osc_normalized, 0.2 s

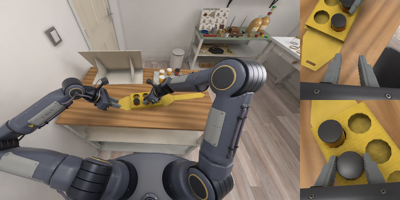R 497 28 53, 18 58 -79, 95 -30 0, 42. L 398 182 145, 27 -51 -82, -88 -47 0, 28. Base. Head 0 52. Camera 48 1 629, 61 0 -79, 0 -100 0

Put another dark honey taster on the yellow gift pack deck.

[-0.001, 0.000, -0.008, -0.008, 0.001, -0.005, -0.01, 0.000, 0.000, 0.000, 0.000, 0.000, 0.000, 0.50, 0.000, 0.000, 0.000, 0.000, 0.000]
